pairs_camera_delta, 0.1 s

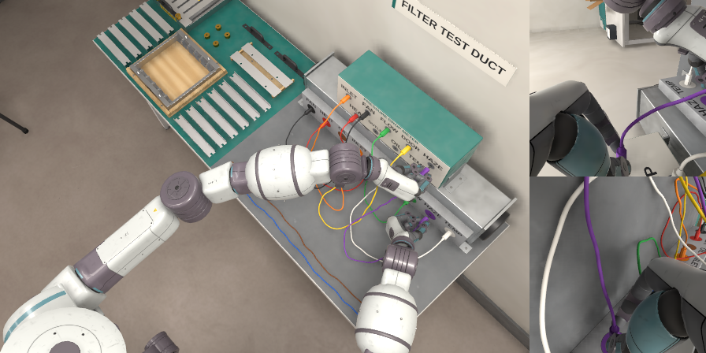R 486 143 1441, 84 -23 49, -53 -47 70, 1, tips 21 44 153, 24 73 155, 9 56 78. L 432 -9 1269, 75 -32 58, -60 -70 39, 1, tips 23 -43 153, 24 -73 155, 9 -55 78. Base. Camera 1479, -12 -40 -91

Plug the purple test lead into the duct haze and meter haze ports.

R: position x=+5 y=-4 z=+1 rotation rx=+0.1 ry=+0.2 rz=+0.3 grip=-1 thumb thumb_x=+2 thumb_y=+10 thumb_z=-2 index index_x=+1 index_y=-9 index_z=-3 middle middle_x=+0 middle_y=+0 middle_z=+1 | L: position x=+5 y=-4 z=+1 rotation rx=+0.0 ry=+0.0 rz=+0.2 grip=-1 thumb thumb_x=+0 thumb_y=-10 thumb_z=-3 index index_x=+1 index_y=+10 index_z=-3 middle middle_x=+0 middle_y=+0 middle_z=+0 | base forward=+0 left=+0 turn_left=+0.0
